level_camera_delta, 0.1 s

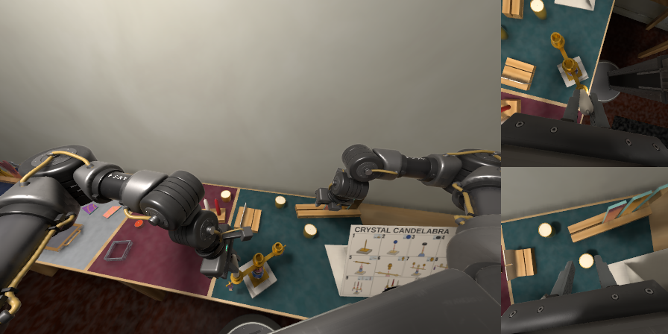R 293 564 390, 3 94 34, 100 0 -10, 38. L -44 514 159, 33 94 -3, -11 1 -99, 18. Base. Camera 1618, 0 68 73, 100 0 0

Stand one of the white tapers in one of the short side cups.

R500500500 L500502500500500500494 B500500500
